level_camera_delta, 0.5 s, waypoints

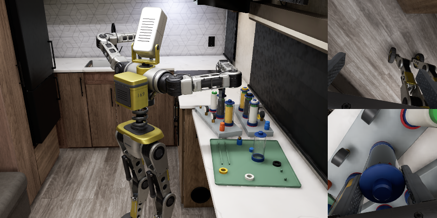R 349 690 1856, 0 100 0, 40 0 92, 58. L -136 566 2191, 0 100 0, 68 0 -74, 110. Base. Camera 862, -1 38 93, 100 1 0

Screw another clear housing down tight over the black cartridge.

R499499500501627500498 L500500500
